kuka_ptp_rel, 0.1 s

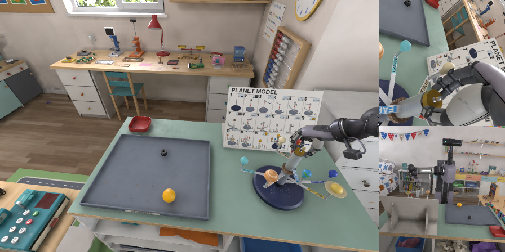R joints 122 95 74 94 -73 -74 -31, 437 -418 1029, 0 0 -100, 87 49 0, 22, tips 15 21 104, 20 56 105, 5 55 105, -9 37 47. Torso joints 760. Base. Head -8 41. Camera 135 -15 1442, 75 -10 -66, -14 -99 0

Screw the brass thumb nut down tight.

PTP_REL {A1 -0.01, A2 -0.03, A3 -0.03, A4 -0.09, A5 0.04, A6 0.02, A7 -0.07}
GRIP(25.7)
SET_thumb({thumb_x -0.3, thumb_y -1.6, thumb_z 0.0})
SET_index({index_x -0.1, index_y 1.9, index_z 0.1})
SET_middle({middle_x -0.1, middle_y 1.4, middle_z 0.1})
